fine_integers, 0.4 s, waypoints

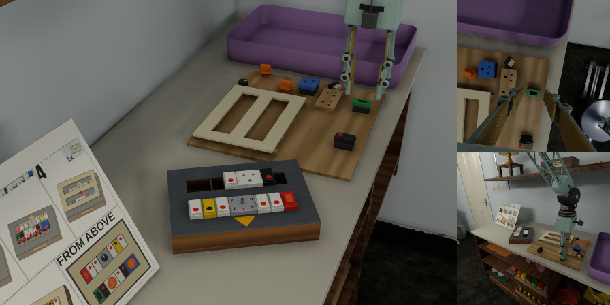R 852 -376 76, 0 0 -100, -100 -3 0, 59. Base. Camera 614 936 758, 35 -75 -56, -91 -41 -1
85191,-37626,7582,22496,-21918,24,5887,0,0,0

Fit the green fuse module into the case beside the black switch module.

85192,-37516,5400,22493,-21916,31,5888,1,16,-1
